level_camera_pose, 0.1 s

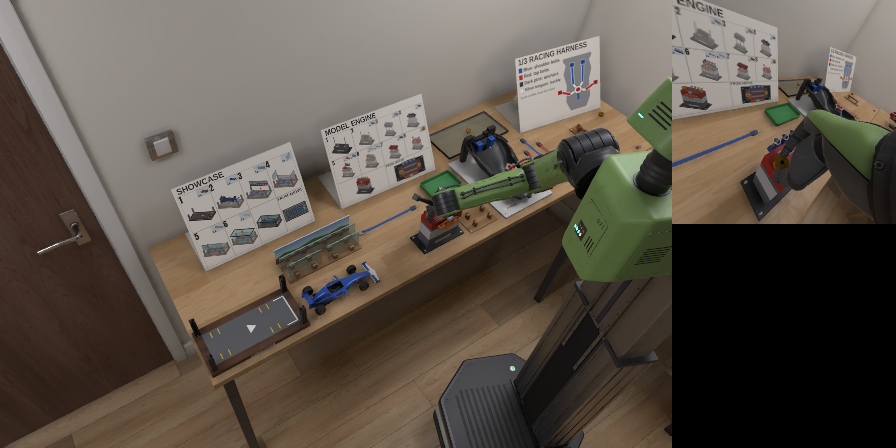R 301 1297 1114, -19 98 9, 44 0 90, 9, tips 14 31 124, 15 65 126, 6 46 63, -10 43 56. Base. Camera 1447, 0 77 64, 100 0 0
R575824528481598509544500590009t500500500i500500500m500500500r500500500 B500500500

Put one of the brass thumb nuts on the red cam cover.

R575824529481598509544500590014t500496500i500503500
